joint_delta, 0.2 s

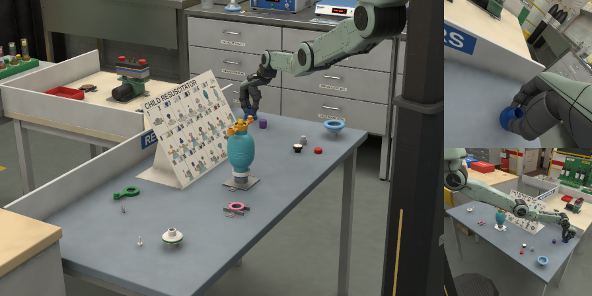R joints 22 55 25 9 -44 -15, 838 -262 39, -1 0 -100, 98 -20 -1, 19, tips 20 35 148, 31 73 150, 8 74 150, -13 49 72. Torso joints 591. Base. Camera -1031 1616 994, 68 -62 -39, -68 -73 -2

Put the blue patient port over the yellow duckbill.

R500502493501504499485t501515496i498492497m499493497r500501497 T504 B500500500
